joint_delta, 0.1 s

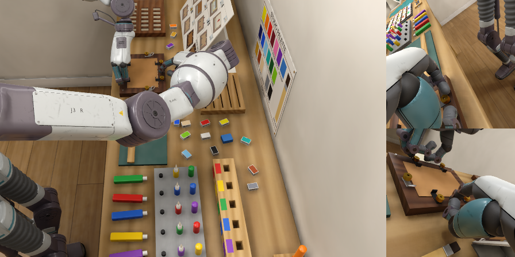R joints 61 -6 -62 41 94 -75 -90, 631 260 13, -11 18 -98, -49 84 22, 0, tips 44 96 117, 40 136 149, 7 50 80. L joints 69 71 -97 104 -65 52 88, 430 326 27, 0 -1 -100, 27 96 -1, 11, tips 24 -38 133, 25 -85 137, 9 -54 92. Torso joints 563. Base. Camera 285 -734 988, 25 60 -76, 94 -34 4

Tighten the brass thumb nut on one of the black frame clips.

R505501477504468516513500t501500500i496468507m500500500 L500494499512486492520496t500500499i501508497m500501499 T499 B500500500
